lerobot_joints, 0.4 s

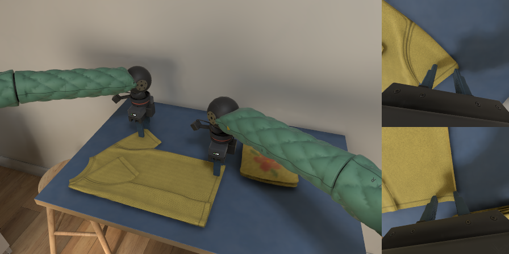R joints 97 31 -100 91 -84 83 -36, 848 -85 25, 0 0 -100, 100 8 0, 39. L joints 100 36 -106 80 99 -81 -43, 925 227 25, 0 0 -100, 100 8 0, 40. Torso joints 476. Camera 239 -243 669, 73 30 -61, 38 -92 0
{"right_j1.pos": 97.2, "right_j2.pos": 31.3, "right_j3.pos": -100.5, "right_j4.pos": 91.0, "right_j5.pos": -84.3, "right_j6.pos": 82.9, "right_j7.pos": -35.7, "right_grip.pos": 35, "left_j1.pos": 99.6, "left_j2.pos": 36.1, "left_j3.pos": -105.7, "left_j4.pos": 80.3, "left_j5.pos": 98.8, "left_j6.pos": -81.3, "left_j7.pos": -43.0, "left_grip.pos": 36, "t1.pos": 475.6}

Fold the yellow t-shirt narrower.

{"right_j1.pos": 96.2, "right_j2.pos": 31.2, "right_j3.pos": -100.7, "right_j4.pos": 90.8, "right_j5.pos": -85.1, "right_j6.pos": 82.0, "right_j7.pos": -35.8, "right_grip.pos": 35, "left_j1.pos": 98.5, "left_j2.pos": 36.0, "left_j3.pos": -105.6, "left_j4.pos": 80.1, "left_j5.pos": 98.2, "left_j6.pos": -80.5, "left_j7.pos": -43.0, "left_grip.pos": 33, "t1.pos": 475.6}
